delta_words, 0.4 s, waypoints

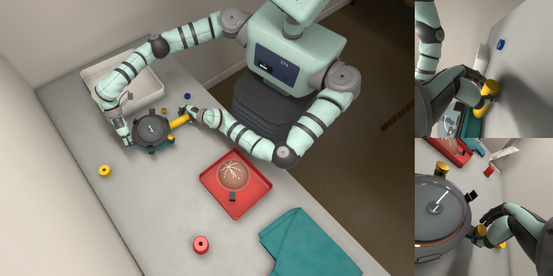R -301 894 486, 0 100 0, 38 0 -93, 33, tips 13 17 104, 18 62 105, 3 62 105. L -93 955 623, -54 84 -1, 56 35 -75, 25, tips 15 -20 104, 20 -58 105, 6 -58 105. Base. Camera 979, 1 88 48, 100 -1 0

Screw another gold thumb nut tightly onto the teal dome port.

R away 1 ccw 2 close 1t501501500i500498500m500499500 L left 1 down 2 near 1 tipaway 0 close 15t510448462i496538478m498523489 B500500500
